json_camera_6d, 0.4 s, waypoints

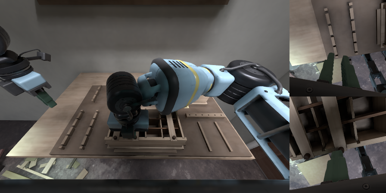R -45 139 354, 0 71 71, 100 1 -1, 0. L -343 22 348, 0 71 70, 91 30 -30, 16. Base. Head 0 45. Camera 1369, 0 -71 -71
{"right": {"position": [-0.045, 0.139, 0.354], "rotation": [0.011, -0.708, 0.706, 1.000, 0.006, -0.009], "gripper": 0.000}, "left": {"position": [-0.343, 0.022, 0.348], "rotation": [0.421, -0.638, 0.645, 0.907, 0.300, -0.296], "gripper": 0.016}, "base": [0.000, 0.000, 0.000], "head": [0.001, 0.784]}

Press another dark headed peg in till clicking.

{"right": {"position": [-0.036, 0.158, 0.373], "rotation": [0.010, -0.707, 0.708, 1.000, 0.003, -0.012], "gripper": 0.000}, "left": {"position": [-0.344, 0.022, 0.348], "rotation": [0.421, -0.638, 0.645, 0.907, 0.300, -0.296], "gripper": 0.016}, "base": [0.000, 0.000, 0.000], "head": [0.004, 0.782]}
